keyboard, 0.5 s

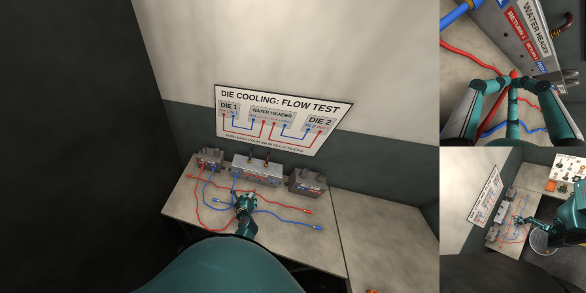R 186 796 368, 55 40 74, 81 -46 -35, 4, tips 0 -13 152, 5 3 148, -12 7 152. Base. Camera 852, 0 73 68, 100 0 0

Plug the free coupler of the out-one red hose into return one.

> a26 w47 i2 q13 l1 x4 thumb 0 -4 2 index 5 2 3 middle -5 2 5
